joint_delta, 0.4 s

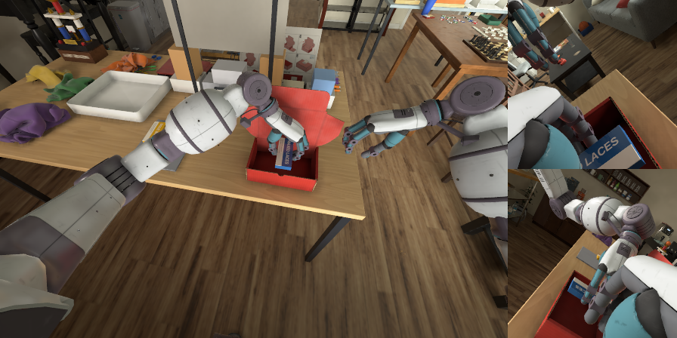R joints 57 41 -18 100 98 -90 -54, 655 -212 190, 0 27 -96, 1 96 27, 34, tips 21 31 153, 30 85 155, 6 85 154. L joints 70 29 -48 100 77 -80 -40, 671 3 113, 5 0 -100, 3 100 0, 49, tips 21 -24 153, 30 -95 154, 6 -94 155. Torso joints 476. Base. Camera 191 15 630, 60 12 -79, 20 -98 0

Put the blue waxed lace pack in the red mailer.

R500500500501500500500501t500500500i500500500m500500500 L471491485453493527428485t500488498i500507499m500507498 B500500500
